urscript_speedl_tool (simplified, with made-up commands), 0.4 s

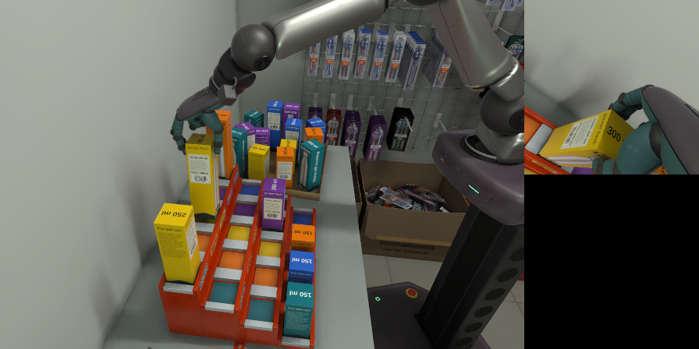R -125 385 626, 1 100 8, -99 0 12, 47, tips 14 13 125, 24 75 126, 6 75 125, -10 43 56, -22 42 51. Base. Camera 721, 1 59 81, 100 -1 0

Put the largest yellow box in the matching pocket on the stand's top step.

speedl(in_tool([-0.004, 0.001, 0.006, 0.00, 0.00, 0.02]), a=5)
rq_move(170)
set_thumb([0.000, 0.000, 0.000])
set_index([0.000, 0.000, 0.000])
set_middle([0.000, 0.000, 0.000])
set_ring([0.000, 0.000, 0.000])
set_little([0.000, 0.000, 0.000])
set_base([0.000, 0.000, 0.000])
